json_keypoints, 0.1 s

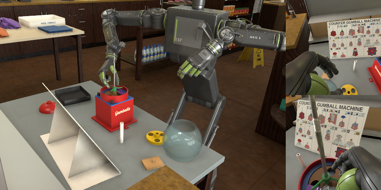R 432 -215 201, 11 59 -80, 98 -18 -1, 23, tips 15 21 125, 15 73 125, 6 44 74, -10 40 66, -21 39 60. L 379 146 343, -1 -51 -86, -100 1 0, 31, tips 15 -24 124, 23 -69 125, 6 -70 125, -10 -40 66, -21 -39 59. Base. Camera 1319 616 722, -73 -53 -43, -60 80 5
{"right": {"points": [419.3, -286.5, 296.8, 411.0, -211.5, 201.0, 452.9, -219.4, 200.8], "thumb": [14.9, 20.7, 124.5], "index": [15.0, 73.0, 125.0], "middle": [6.2, 43.9, 74.4], "ring": [-9.9, 40.2, 66.2], "little": [-21.3, 39.3, 59.8]}, "left": {"points": [379.5, 206.6, 445.9, 353.3, 145.8, 342.7, 404.0, 145.5, 342.4], "thumb": [14.7, -23.8, 123.8], "index": [23.3, -69.3, 125.2], "middle": [6.4, -69.7, 124.8], "ring": [-9.6, -40.3, 66.1], "little": [-21.1, -38.8, 59.2]}, "base": [0.0, 0.0, 0.000]}

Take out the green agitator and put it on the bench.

{"right": {"points": [423.2, -274.7, 280.9, 414.7, -199.7, 185.2, 456.5, -207.5, 184.8], "thumb": [15.4, 20.8, 123.8], "index": [14.9, 73.2, 125.0], "middle": [6.1, 43.9, 74.5], "ring": [-10.0, 40.1, 66.5], "little": [-21.0, 39.3, 60.1]}, "left": {"points": [380.4, 206.8, 445.7, 354.3, 146.0, 342.4, 405.0, 145.7, 342.2], "thumb": [14.3, -23.9, 123.8], "index": [23.3, -69.8, 125.2], "ring": [-9.6, -40.3, 66.2], "little": [-20.9, -38.8, 59.2]}, "base": [-0.1, 0.1, 0.000]}
